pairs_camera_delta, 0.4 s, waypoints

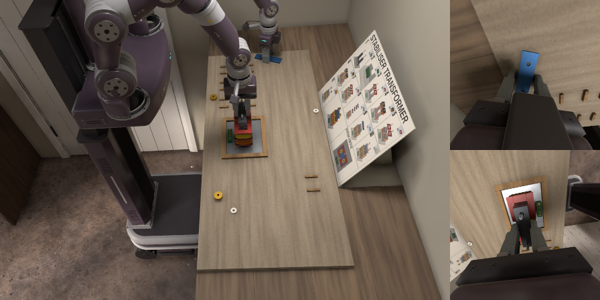R 54 -125 1191, 9 62 78, -100 6 7, 25. L 176 -383 1535, 8 62 78, -40 74 -55, 42. Base. Camera 1007, -9 -62 -78

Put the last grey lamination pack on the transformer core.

R: position x=+0 y=+1 z=+0 rotation rx=+0.0 ry=+0.1 rz=+0.0 grip=+13 | L: position x=+0 y=+0 z=+0 rotation rx=-0.3 ry=+0.3 rz=-0.2 grip=-40 | base forward=+0 left=+0 turn_left=+0.0
